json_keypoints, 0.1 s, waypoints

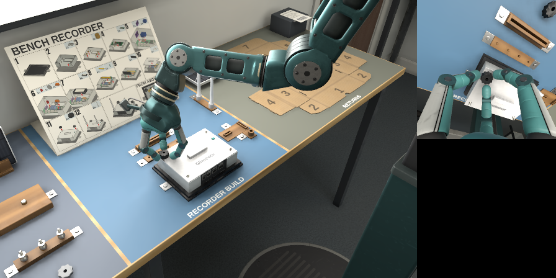R 388 272 868, 0 -1 -100, -3 -100 1, 28, tips 0 -22 152, 20 11 152, -20 11 152. Base. Camera -182 643 1486, 56 -51 -65, -67 -74 1
{"arm": {"points": [388.7, 273.4, 988.4, 389.3, 296.5, 868.2, 387.7, 248.1, 868.6], "thumb": [0.0, -22.0, 151.9], "index": [19.7, 11.4, 152.2], "middle": [-19.7, 11.4, 152.4]}, "base": [0.0, 0.0, 0.000]}

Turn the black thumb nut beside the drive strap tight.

{"arm": {"points": [390.3, 273.5, 988.6, 383.5, 295.7, 868.4, 396.3, 249.7, 868.7], "thumb": [0.0, -21.8, 151.7], "index": [20.0, 10.8, 152.1], "middle": [-19.4, 11.6, 152.4]}}
